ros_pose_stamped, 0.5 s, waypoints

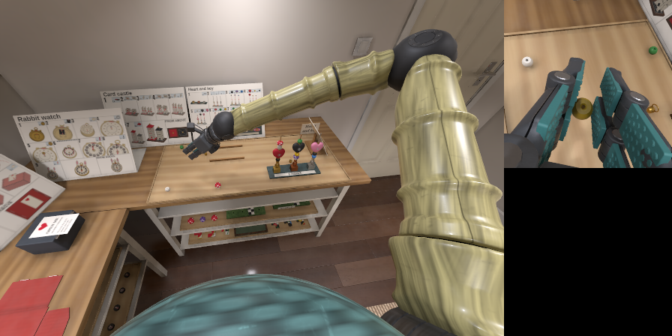R 721 159 182, 35 65 -67, 88 -48 0, 19. Base. Head -7 45. Camera 131 -11 651, 70 -9 -71, -12 -99 0
pose: {position: {x: 0.7212, y: 0.1588, z: 0.1815}, orientation: {x: -0.786, y: -0.468, z: -0.346, w: 0.206}}
gripper: {position: 0.0189}
base: {forward: 0.0000, left: 0.0000, turn_left: 0.000}
head: {pan: -0.123, tilt: 0.785}

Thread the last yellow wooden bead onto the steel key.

pose: {position: {x: 0.7089, y: 0.0248, z: 0.2127}, orientation: {x: -0.850, y: -0.345, z: -0.368, w: 0.151}}
gripper: {position: 0.0136}
